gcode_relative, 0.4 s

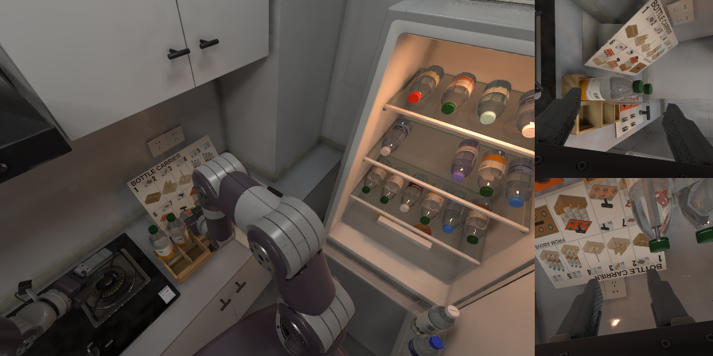R 566 -125 1075, 89 11 -44, -12 99 1, 52. L 539 170 1079, 60 -67 -43, -6 -57 82, 94. Base. Head -36 46. Camera 8 -46 1763, 56 -41 -72, -59 -81 0

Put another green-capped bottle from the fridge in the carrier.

T1 G91 G1 X-64.1 Y-97.5 Z15.4 A-0.1 B1.4 C-11.3 S51.9
T2 G91 G1 X0.2 Y-0.4 Z0.0
